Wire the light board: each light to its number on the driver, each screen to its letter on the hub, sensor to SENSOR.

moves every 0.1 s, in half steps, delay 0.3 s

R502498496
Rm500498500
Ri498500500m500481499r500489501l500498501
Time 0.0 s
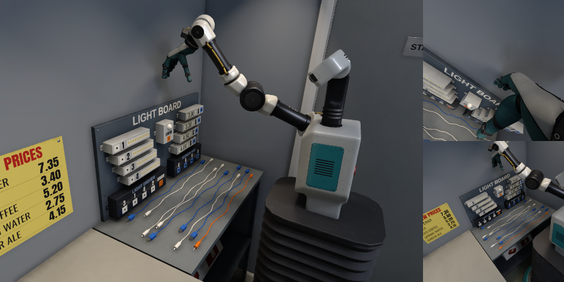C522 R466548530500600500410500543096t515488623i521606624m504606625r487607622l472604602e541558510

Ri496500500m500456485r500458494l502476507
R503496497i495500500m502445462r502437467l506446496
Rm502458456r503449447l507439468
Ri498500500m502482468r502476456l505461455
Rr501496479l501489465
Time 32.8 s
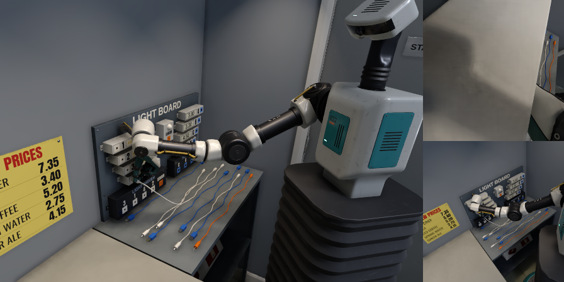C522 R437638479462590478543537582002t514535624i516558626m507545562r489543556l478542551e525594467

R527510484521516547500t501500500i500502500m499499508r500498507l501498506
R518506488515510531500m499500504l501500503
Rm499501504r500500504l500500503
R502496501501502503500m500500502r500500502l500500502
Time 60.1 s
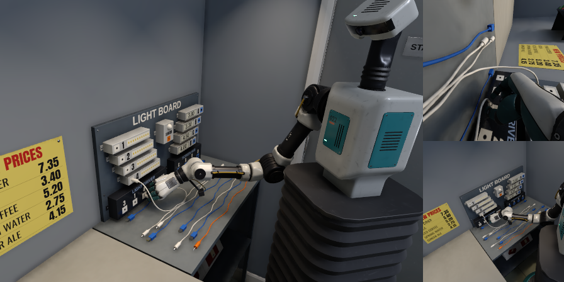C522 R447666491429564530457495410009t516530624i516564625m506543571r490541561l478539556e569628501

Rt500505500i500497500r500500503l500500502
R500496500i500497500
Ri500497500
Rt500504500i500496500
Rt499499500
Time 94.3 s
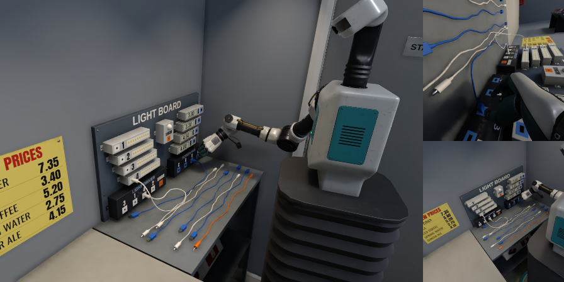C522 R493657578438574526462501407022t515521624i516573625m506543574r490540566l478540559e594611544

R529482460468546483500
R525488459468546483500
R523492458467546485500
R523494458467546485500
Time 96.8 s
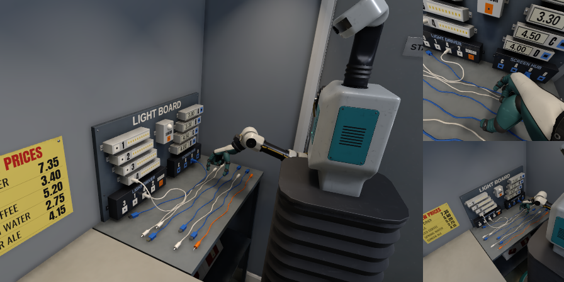C522 R513653533479591464413499549047t515504624i516589625m506543574r490540566l478540559e620629516

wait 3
B500500501
R499498497 B496503509
B490509524
B482515542
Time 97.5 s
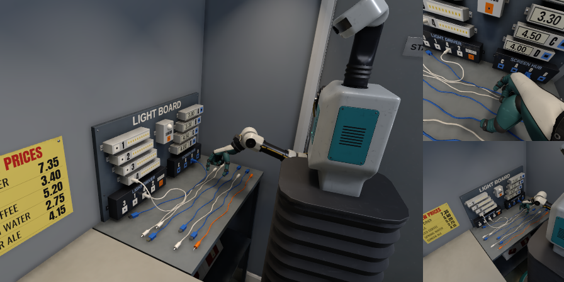C522 R513653533479591464413499549047t515504624i516589625m506543574r490540566l478540559e620629516

B476519557
B472522566
B471523570
B472523567
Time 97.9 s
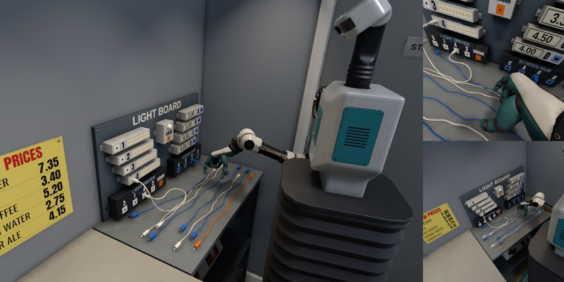C522 R510654525481591463410499543047t515504624i516589625m506543574r490540566l478540559e618629513

B474520562
B480516548
B486511534
B494505516
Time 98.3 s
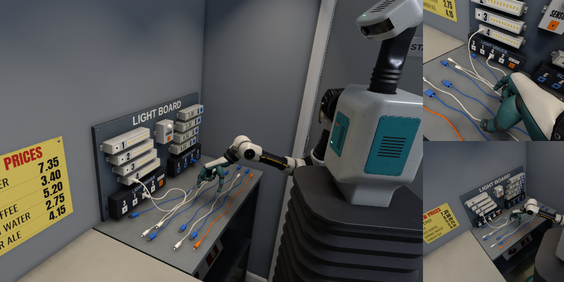C522 R506653493489591460403499525047t515504624i516589625m506543574r490540566l478540559e613629504

hold
hold
hold
hold
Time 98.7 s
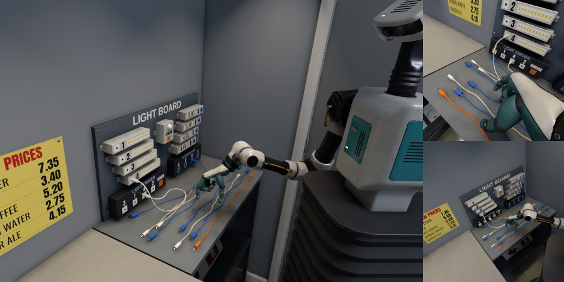C522 R506653477493591459401499515047t515504624i516589625m506543574r490540566l478540559e611628499

hold
hold
hold
hold
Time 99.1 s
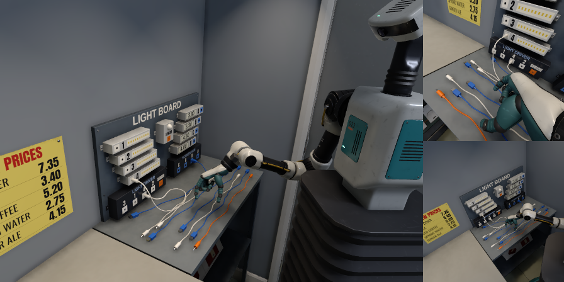C522 R505653478493591459401499515047t515504624i516589625m506543574r490540566l478540559e611629499

hold
R498480475492506499500
R495460452481514498500
R479438434469524497500
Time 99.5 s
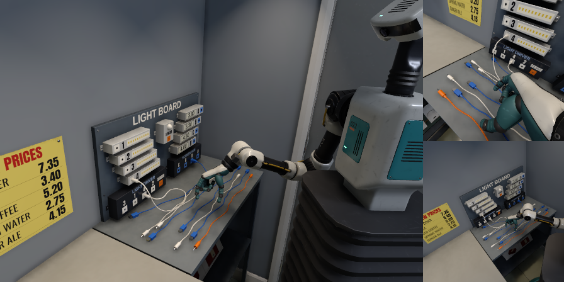C522 R505653477493591459401499515047t515504624i516589625m506543574r490540566l478540559e611629499

R460428434460532495500
R432428446459538495500
R412438461462542496500
R394462472469542495500
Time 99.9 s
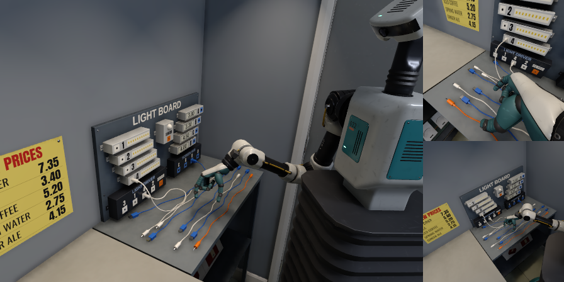C522 R504647470490586450403502523047t515504624i516589625m506543574r490540566l478540559e609631492

R384486476477540492500
R387524478484536491500
R399558481489532491500
R423594485495526491500
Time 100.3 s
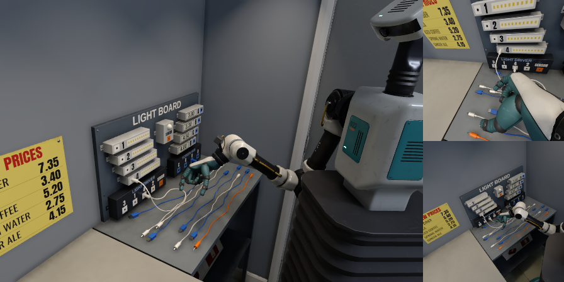C522 R487635461476571434412513546047t515504624i516589625m506543574r490540566l478540559e594632477

R441610491500522491500
R445610501503524493500
R435594513504528495500
R420562526507538499500
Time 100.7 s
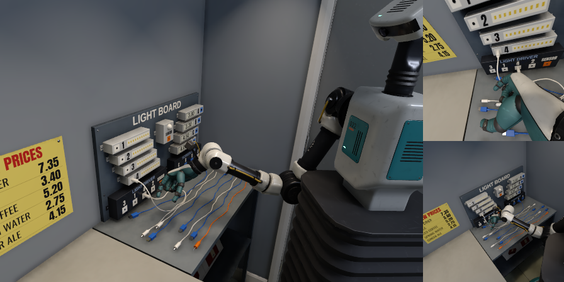C522 R467644458466567434425524562047t515504624i516589625m506543574r490540566l478540559e579628466

R413530533510544502500
R425506530511542505500
R447498525508534506500
R476498515506522505500
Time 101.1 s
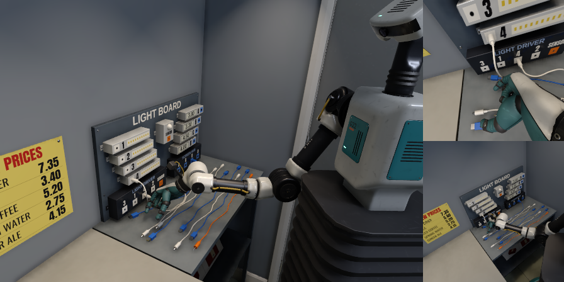C522 R453663461458569442439526575047t515504624i516589625m506543574r490540566l478540559e570623462

Ri499500500
hold
hold
hold
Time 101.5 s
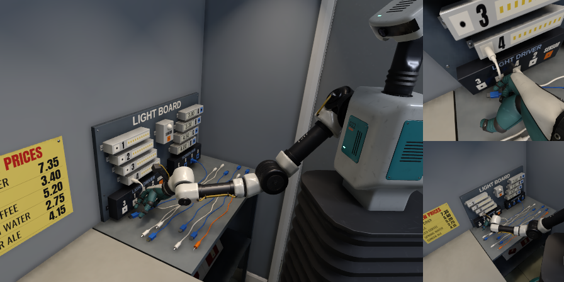C522 R441664466444571457458520588047t515504624i516589625m506543574r490540566l478540559e558615460

hold
hold
R503494499
R504494500
hold
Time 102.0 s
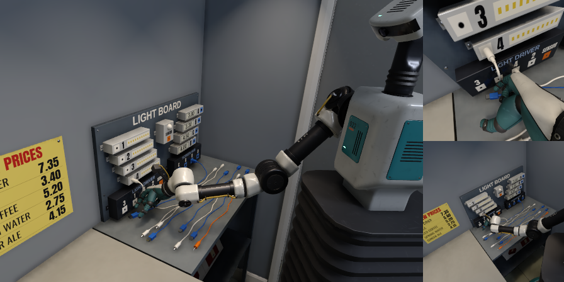C522 R441664467443571458459519589047t515504624i515589625m506543574r490540566l478540559e558615459

hold
hold
R493504501
R484512502
R486520502
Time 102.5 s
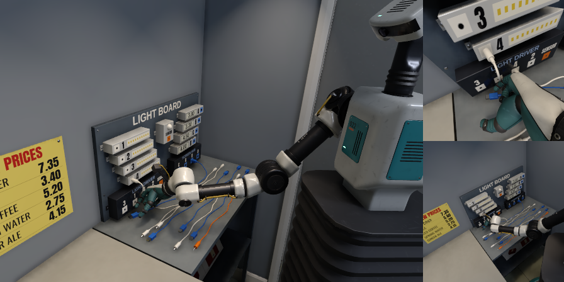C522 R441664467443571458459519589047t515504624i515589625m506543574r490540566l478540559e559616459

R496524500
R503524499i501500500
R503516497
R503508499
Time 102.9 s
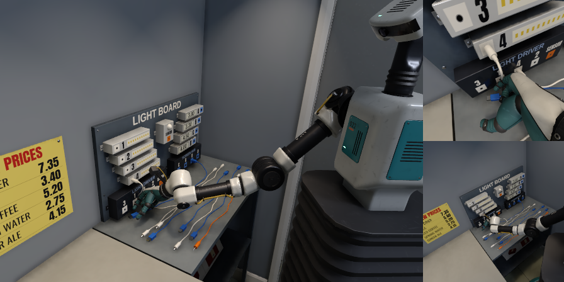C522 R439667467443571458459519589047t515504624i515589625m506543574r490540566l478540559e555613460

hold
hold
hold
Rt500513500i500487500
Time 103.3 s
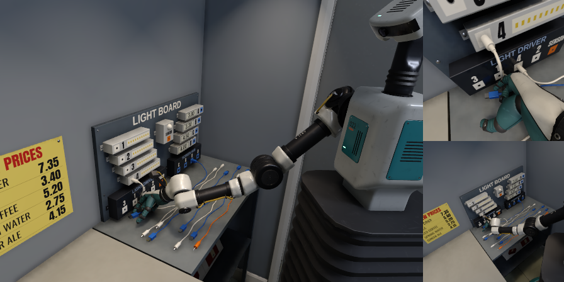C522 R439671467443571458458519589047t515504624i515589625m506543574r490540566l478540559e554611460

hold
R501496498t500512500i500487500
Rt500510500i500488500
Rt500509500i500490500
Rt500508500i500496500
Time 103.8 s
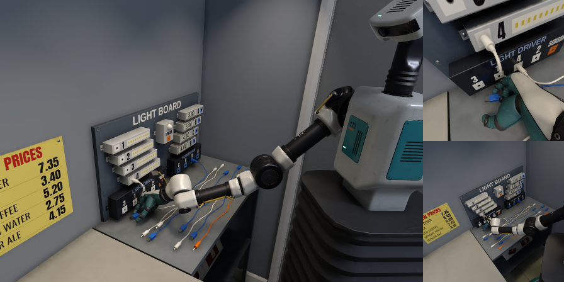C522 R439671467443571458459519589031t515515624i516578625m506543574r490540566l478540559e554611460

Rt500502500i499497500
Rt500503500
Rt501507498i501491498m500500499r500500499
Rt500502500i500499500m501500500r499500500
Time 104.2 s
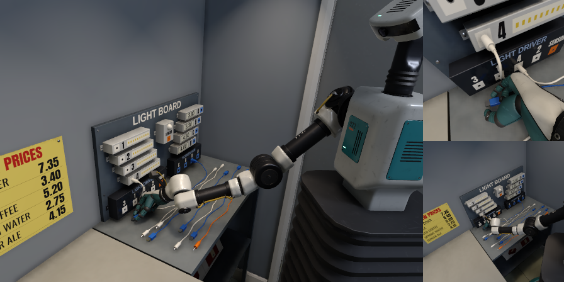C522 R438671467443571458459519589016t515525624i516569625m506543574r490540566l478540559e553611460

Rt500509498i501490498m500500499r500500499l501500499
Rt499497501i499503501m500500501r500500501l501499501
R500496500
Rt500495501l500500501
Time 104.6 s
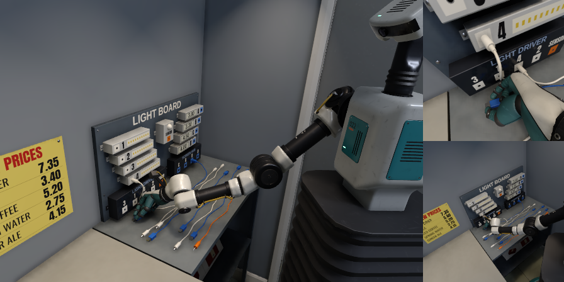C522 R438671467443571458459519589010t516529624i516564625m506543574r490540566l478540559e553611460

R500490500
R501482498
R504478500502498501500
R507484503504496500500
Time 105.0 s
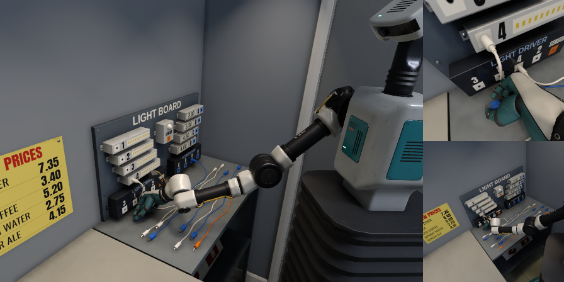C522 R438671468443571458459519589013t515527624i515566625m506543575r490540566l479539560e553611461

R511490509507492499500
R513492515510490498500
R516490518512490499500
R516490518513490499500
